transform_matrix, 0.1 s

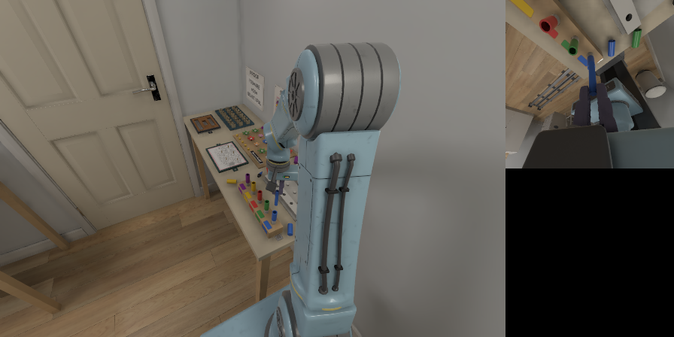R 394 -126 162, -11 6 -99, -50 -87 0, 10. Camera 15 147 664, 67 -34 -66, -45 -89 0
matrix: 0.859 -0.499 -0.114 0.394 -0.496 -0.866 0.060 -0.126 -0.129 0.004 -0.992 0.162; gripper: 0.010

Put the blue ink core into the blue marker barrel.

matrix: 0.859 -0.499 -0.116 0.391 -0.495 -0.867 0.063 -0.120 -0.132 0.003 -0.991 0.160; gripper: 0.007
